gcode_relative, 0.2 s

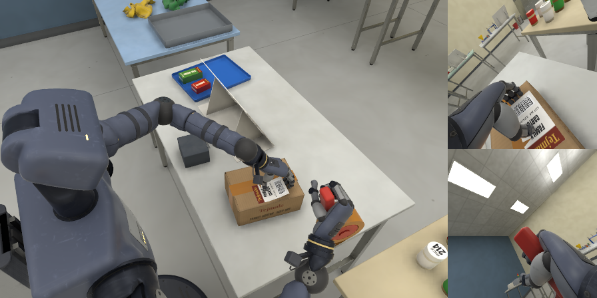R 546 -147 436, 35 92 17, 66 -37 66, 0, tips -4 19 122, 20 36 76, 5 31 75, -8 22 72, -18 23 77. L 596 45 125, 2 -4 -100, -92 39 -3, 64, tips 14 -9 125, 20 -93 123, 4 -82 126, -13 -84 122, -28 -83 110. Base. Camera 145 -411 1024, 32 59 -75, 86 -50 -3

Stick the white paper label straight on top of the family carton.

T2 G91 G1 X-2.7 Y0.8 Z-1.6 A-0.7 B-3.7 C0.4 S62.5
T2 M100 (index) 1.0 9.3 3.4
T2 M100 (little) 0.2 -2.9 -0.6
